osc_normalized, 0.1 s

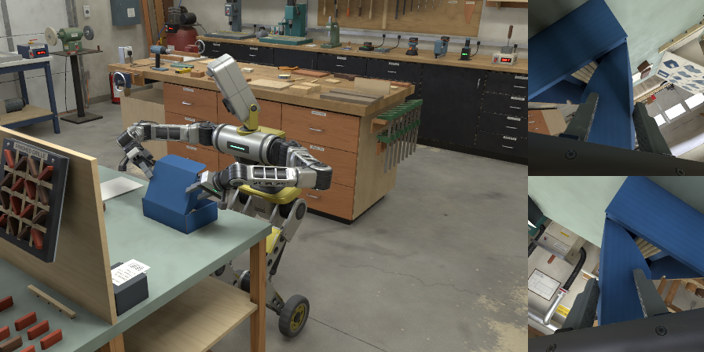R 473 -114 941, 15 85 -51, -73 -25 -63, 44. L 479 111 940, 10 -85 -51, 72 -29 63, 44. Base. Camera 1608 1257 1650, -74 -56 -37, -60 80 1

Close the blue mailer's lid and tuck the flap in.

[-0.020, 0.000, -0.050, -0.007, -0.140, -0.003, 0.21, -0.018, 0.002, -0.050, -0.002, -0.137, -0.003, 0.20, 0.000, 0.000, 0.000]
